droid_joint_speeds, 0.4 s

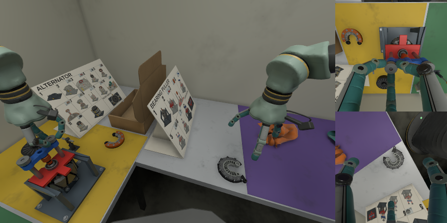R joints -24 134 16 119 -78 70 108, 392 -344 1028, 0 0 -100, 0 100 0, 142, tips 0 -82 147, 71 41 147, -71 41 147. L joints 121 53 -112 105 -106 108 -163, 463 305 1049, 0 0 -100, -100 -6 0, 24, tips 0 21 146, 19 -10 147, -16 -9 146. Torso joints 343. Base. Camera 111 -13 1390, 78 -12 -62, -15 -99 0

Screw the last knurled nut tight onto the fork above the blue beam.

[0.00, 0.00, 0.00, 0.00, 0.00, 0.00, 0.00, 0.00, 0.000, 0.000, 0.000, 0.000, 0.000, 0.000, 0.000, 0.000, 0.000, -0.05, 0.01, 0.08, 0.00, -0.05, 0.06, 0.96, 0.80, 0.000, 0.008, 0.001, 0.008, -0.005, 0.002, -0.009, -0.005, 0.001, 0.000, 0.000, 0.000, 0.000]
